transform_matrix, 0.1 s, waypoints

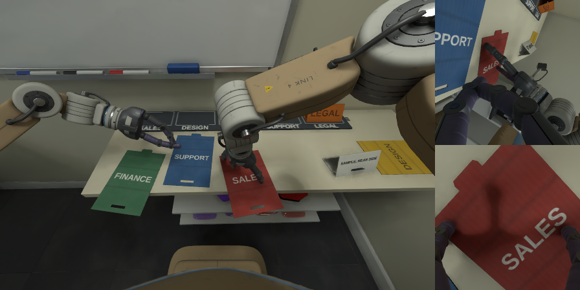R 395 -79 776, 21 -15 -97, -60 -80 0, 126, tips 0 -71 146, 0 73 147. L 438 122 894, 1 -91 -41, 35 -38 86, 0, tips 0 -27 137, 0 -34 156. Base. Head 0 50. Camera 112 2 1238, 64 0 -77, 0 -100 0
right matrix: 0.769 -0.604 0.209 0.395 -0.584 -0.797 -0.155 -0.079 0.260 -0.003 -0.965 0.776; gripper: 0.126; thumb: 0.000 -0.071 0.146; index: 0.000 0.073 0.147
left matrix: 0.937 0.348 0.013 0.438 0.152 -0.377 -0.914 0.122 -0.313 0.859 -0.406 0.894; gripper: 0.000; thumb: 0.000 -0.027 0.137; index: 0.000 -0.034 0.156
base: 0.000 0.000 0.000
head: -0.002 0.874

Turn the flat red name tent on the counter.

right matrix: 0.644 -0.747 0.167 0.389 -0.721 -0.665 -0.194 -0.075 0.255 0.004 -0.967 0.770; thumb: 0.000 -0.073 0.146; index: 0.000 0.070 0.148
left matrix: 0.937 0.348 0.018 0.438 0.156 -0.375 -0.914 0.122 -0.311 0.859 -0.406 0.893; thumb: 0.000 -0.031 0.132; index: 0.000 -0.022 0.156
head: -0.003 0.874
